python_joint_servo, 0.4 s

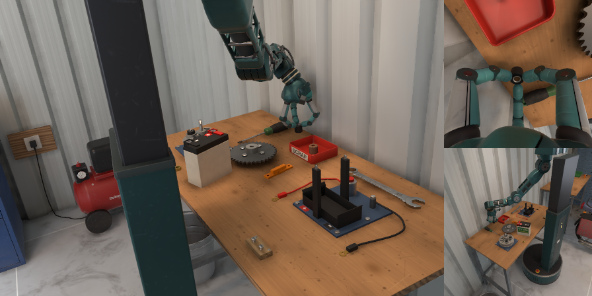R joints -57 39 49 -39 -94 -80, 404 371 46, 0 0 -100, -73 69 0, 20, tips 0 -20 136, 15 9 136, -15 9 136. Torso joints 735. Base. Camera -140 -801 573, 21 89 -41, 95 -28 -11
arm.servo_j([-0.995, 0.673, 0.849, -0.689, -1.648, -1.399])
arm.gripper.move(0.020)
arm.move_thumb(0.000, -0.020, 0.136)
arm.move_index(0.015, 0.009, 0.136)
arm.move_middle(-0.015, 0.009, 0.136)
torso.move(0.735)
base.move(0.000, 0.000, 0.000)

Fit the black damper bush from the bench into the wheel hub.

arm.servo_j([-0.995, 0.672, 0.854, -0.690, -1.651, -1.402])
arm.gripper.move(0.006)
arm.move_thumb(0.000, -0.015, 0.133)
arm.move_index(0.009, 0.002, 0.132)
arm.move_middle(-0.010, 0.003, 0.132)
torso.move(0.780)
